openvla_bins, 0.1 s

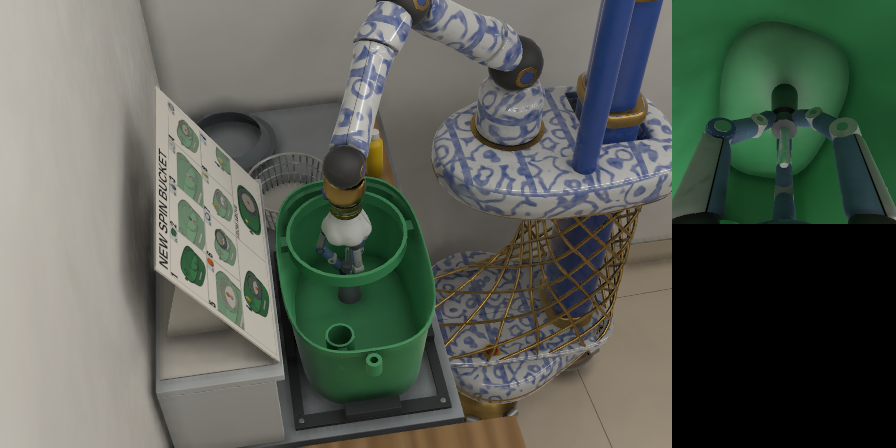R 23 77 1709, 4 70 72, 99 6 -11, 21, tips 0 -18 146, 17 8 146, -16 9 146. Base. Camera 1386, -4 -69 -72

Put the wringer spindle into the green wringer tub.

128 128 128 128 157 156 11 128 128 128 128 128 128 128 128 128 128 128 128
